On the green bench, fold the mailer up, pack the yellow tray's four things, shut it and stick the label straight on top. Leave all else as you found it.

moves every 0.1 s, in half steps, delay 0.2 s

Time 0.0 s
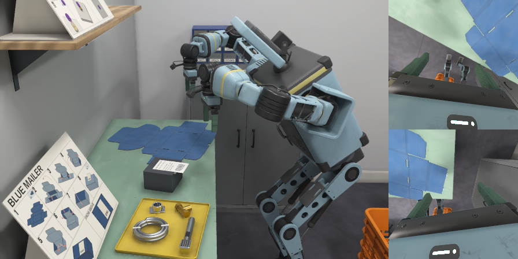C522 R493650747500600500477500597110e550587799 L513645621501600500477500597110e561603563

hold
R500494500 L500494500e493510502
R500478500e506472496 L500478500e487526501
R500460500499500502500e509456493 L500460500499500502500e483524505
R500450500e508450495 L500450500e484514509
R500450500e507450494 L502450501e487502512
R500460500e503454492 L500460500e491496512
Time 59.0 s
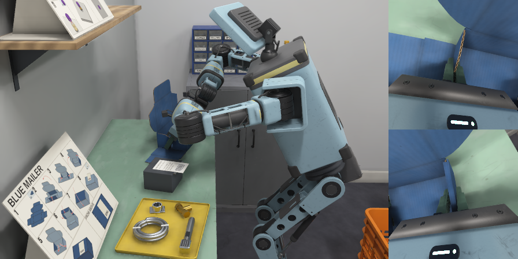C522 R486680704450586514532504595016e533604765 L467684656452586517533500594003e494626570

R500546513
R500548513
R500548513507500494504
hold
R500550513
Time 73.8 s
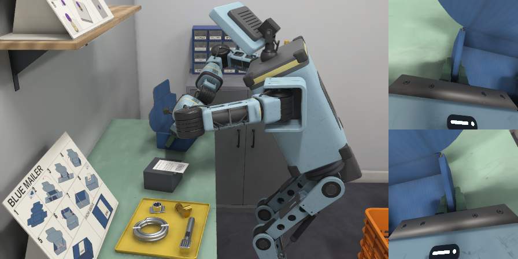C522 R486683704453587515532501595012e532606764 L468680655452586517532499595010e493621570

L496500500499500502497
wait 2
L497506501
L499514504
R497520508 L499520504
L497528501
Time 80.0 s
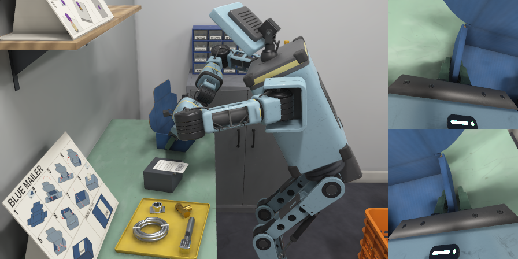C522 R486683705453587516532500595023e532606764 L468683655452586517532500595016e493623570

R501464498495500490500e508470503 L501470503497500490500
R512438496492500476500e516460510 L508450501492500480500e497486503
R527418495486500463506e525456520 L517432494488500468536e495456509
R545412510478498462500e547460545 L530416481487500461500
R563424532472496471500 L538414467485500458500
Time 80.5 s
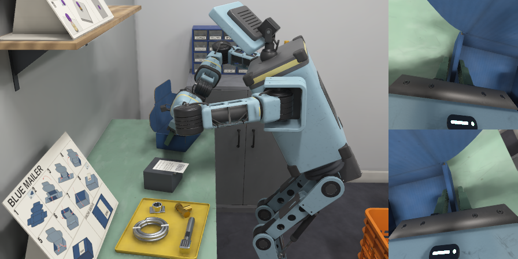C522 R487674705461591514533499595023e534599765 L469676655460590513532500595023e493619571

R571440556470496483500 L536428449487502461500
R574452572467496490500 L527444438489500466500
R576458577466496494500 L519464449492500476500
R576458577466496494500 L512480468495500485500
R572458576468496495500 L506492485496500494500
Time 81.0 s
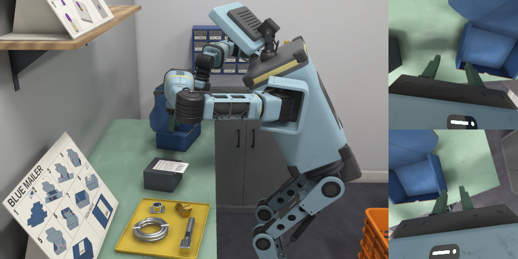C522 R503655716482598489531516594029e556596785 L477655644494600503532499595059e494606567

R564462568472498496500 L500498496
R548472550478498496500
R529484530486498497500
R514492514
hold
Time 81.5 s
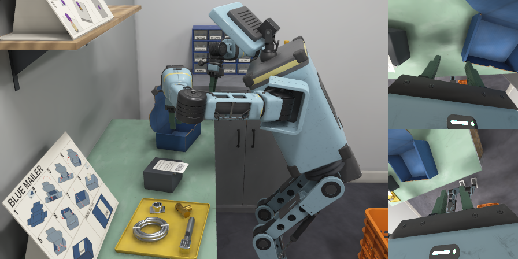C522 R520644734486592462529540587029e590605799 L479652640500600500532500595059e495605565

hold
hold
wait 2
R502500501 L503500499
hold
hold
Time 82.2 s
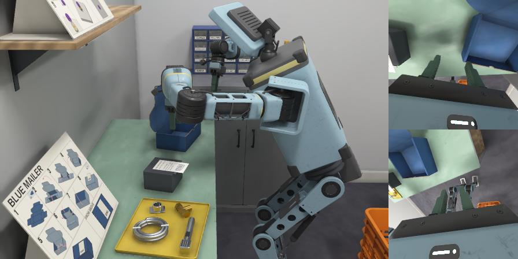C522 R522643736487591460529542586029e593606800 L478652640500600500532500595059e495605565

hold
L498502482500500500484
L496502460
L490504428
L486506399e541508417
Re500494500 L486508382e554506405
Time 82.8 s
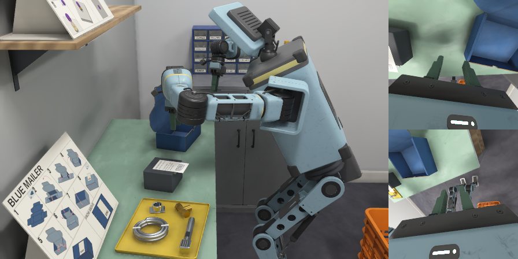C522 R522643736487591460529542586029e593606800 L478652636500600500532500595043e496606561

L485506377e564508408
L484506375
L484510375
L484508377
L484504377
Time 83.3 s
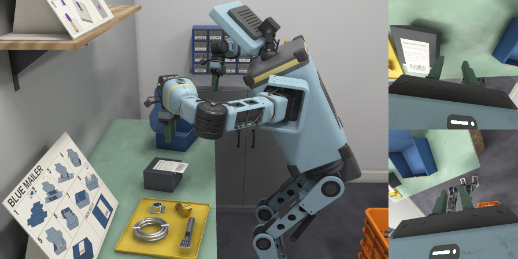C522 R522643736486591460529542586029e594605799 L474654604500600501532500595043e512608537

L484506377
L482508374
L482508374499500497500
L482506374
L484506377
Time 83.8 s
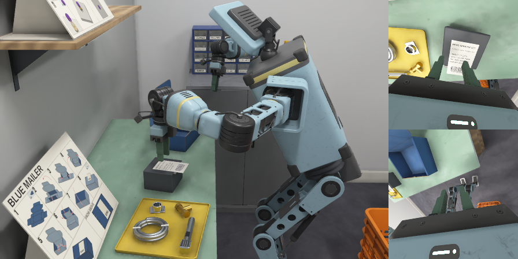C522 R523643736487591460529542586029e594605799 L470656569500600501532500595043e530611522

L484506377
L484506377
L482508376
L482508374
L481506378
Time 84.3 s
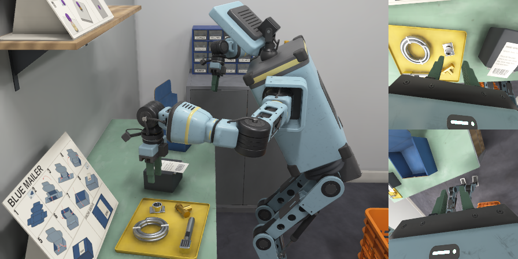C522 R523643736487591460529542586029e594605799 L466657538501600500532499595043e539612517

L483506383
L484506392
L487504420
L488502451e474492512
L493500478e485490505
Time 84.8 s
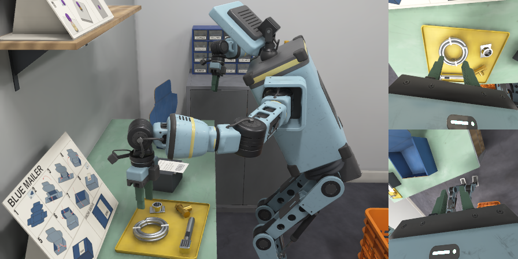C522 R522643736487591460529542586029e594605799 L461660501501600501532499595043e535613519

hold
hold
hold
L500520500
L503540499
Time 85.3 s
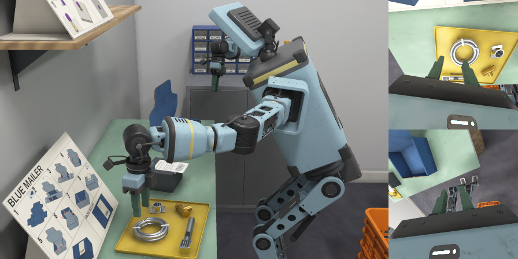C522 R523643736487591460529542586029e593606799 L460660494500600500532500595043e532612521

L504562500
L506576500
L504572500
L503556499
L500544500502500501500
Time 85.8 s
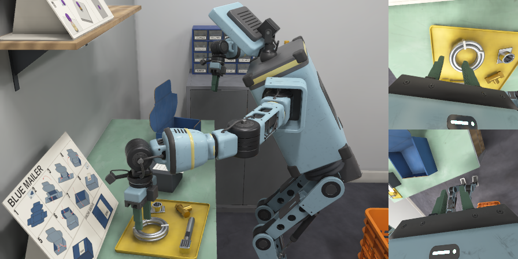C522 R522643736487591460529542586029e593606799 L461673494501600499532500595043e533615520

L499534502
L500520500
L500506500
hold
L500498500500500500460
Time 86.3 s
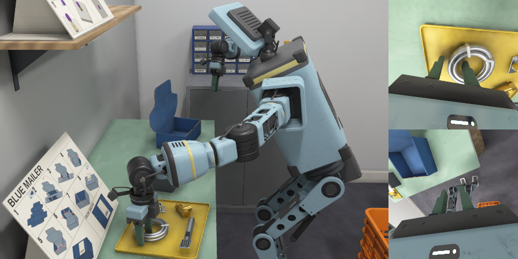C522 R522643736487591460529542586029e593606799 L461684494500600500532500595043e533618521

L500500500500500500460
L500500500500500500466
hold
hold
hold
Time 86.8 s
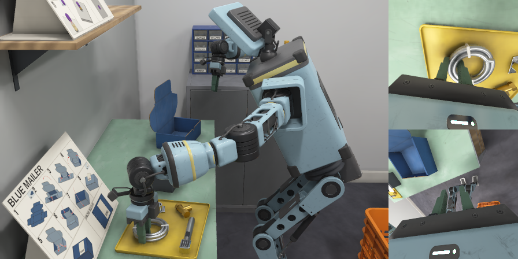C522 R522643736487591460529542586029e593606799 L461684494500600500532500595022e533618521

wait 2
L500482500
L501460498
L500428500
L500400506
L501390526
L502400552
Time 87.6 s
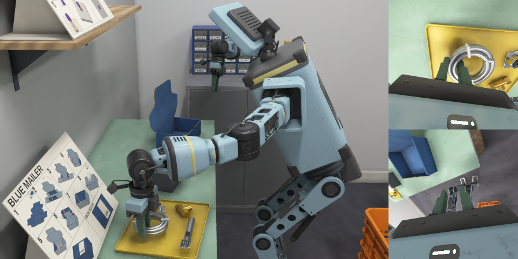C522 R522643736487591460529542586029e593606799 L461675494500600500532500595022e534616520

L503434584
L504468610e519492490
L504490623500500500500e511496493
L503498625e501500498
L505502625e485500505
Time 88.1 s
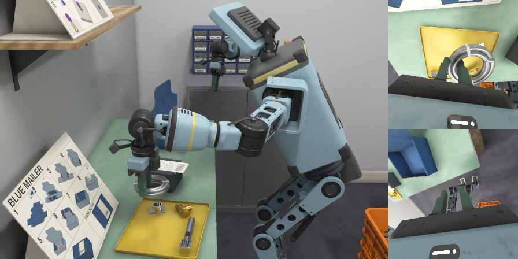C522 R523643736487591460529542586029e593605799 L462654508500600500532500595022e537612518

L504502627e477498511
L504502627e469494514
L502502627
L502500627
L505502625
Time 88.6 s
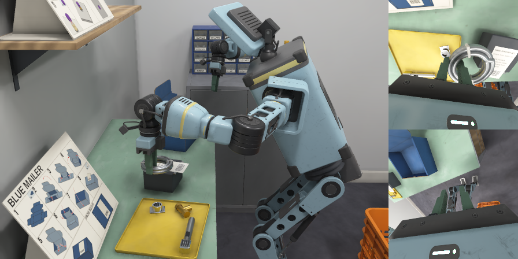C522 R522643736487591460529542586029e593605799 L463654546500600499532501595022e534611520

L504500627e443492539
L503500625e441488544
L503498625
L504498623
L503498625
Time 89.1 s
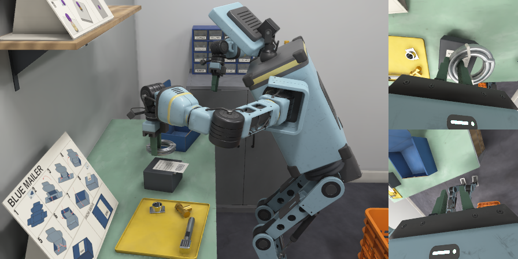C522 R522643736487591460529542586029e593606799 L464654581500600500532500595022e520609529

L505500625
L510500623e446488576
L515500621e451484580
L517500621
L522502621
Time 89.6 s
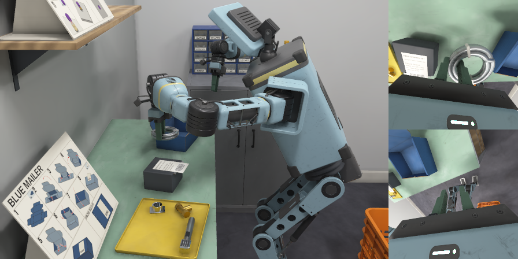C522 R522643736487591460529542586029e593605799 L465654615501600500532500595022e503608549

L526498620
L531500620e472492600
L531500620e478488605
L529500619
L528510615
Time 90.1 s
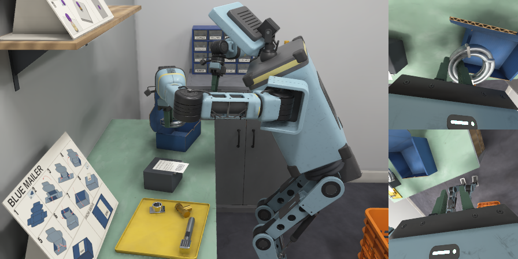C522 R522643736487591460529542586029e593605799 L472654649501600499532500595022e492606576

L526522603
L516548568
L505572532e500532530
L499584508
L497580501
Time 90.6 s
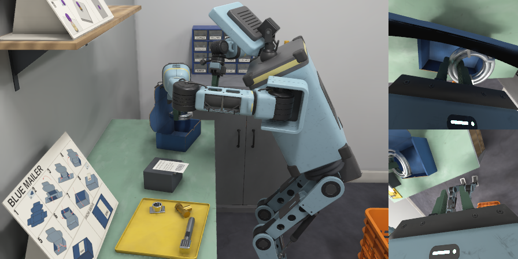C522 R523643736487591460529542586029e593605799 L478660677501600499532500595022e490608601

L498566499
L500550500
L500536500
L500530500
L500518500
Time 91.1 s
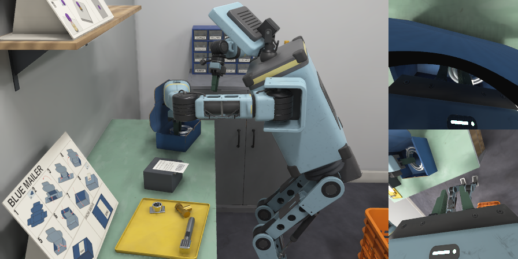C522 R522643736487591460529542586029e593605799 L478680679500600500532500595022e490619603

hold
hold
L500500500500500500512
hold
hold
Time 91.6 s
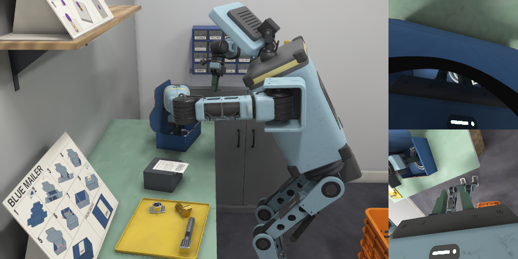C522 R522643736487591460529542586029e593605799 L478684679501600500532500595022e490621603

hold
L500498500
L501484498
L503466499
L505434498e498458495
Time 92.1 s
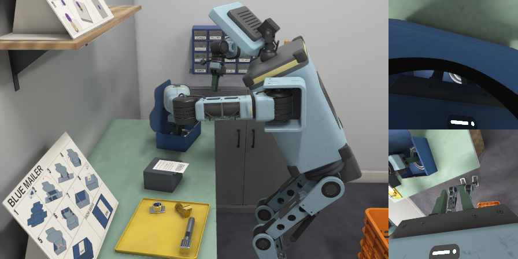C522 R522643736487591460529542586029e593605799 L478684679501600500532500595034e490621603

L507406494500500500532e498442495
L504392482
L498398465
L487430431
L476466402
